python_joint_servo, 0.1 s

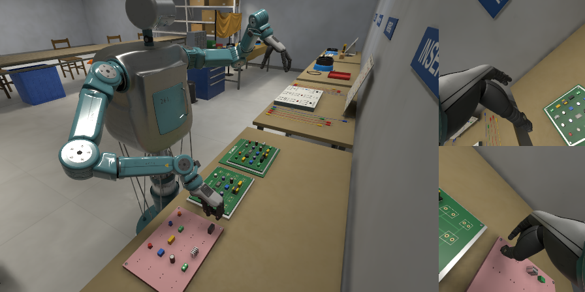R joints 46 53 -72 105 21 -57 67, 486 -256 57, 3 0 -100, 100 -2 3, 11, tips 15 29 124, 15 65 125, 6 44 73. L joints 78 60 -33 109 70 -105 34, 470 349 449, 0 0 -100, -100 0 0, 96, tips 15 12 123, 21 -106 124, 4 -106 125. Torso joints 387. Base. Camera 754 -714 682, -40 75 -53, 88 48 1
right.servo_j([0.811, 0.920, -1.258, 1.836, 0.367, -0.996, 1.175])
right.gripper.move(0.011)
right.move_thumb(0.015, 0.029, 0.124)
right.move_index(0.015, 0.065, 0.125)
right.move_middle(0.006, 0.044, 0.073)
left.servo_j([1.364, 1.044, -0.569, 1.903, 1.214, -1.830, 0.591])
left.gripper.move(0.096)
left.move_thumb(0.015, 0.012, 0.123)
left.move_index(0.021, -0.106, 0.124)
left.move_middle(0.004, -0.106, 0.125)
torso.move(0.387)
base.move(0.000, 0.000, 0.000)

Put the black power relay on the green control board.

right.servo_j([0.793, 0.936, -1.255, 1.759, 0.377, -0.903, 1.145])
right.move_index(0.015, 0.064, 0.125)
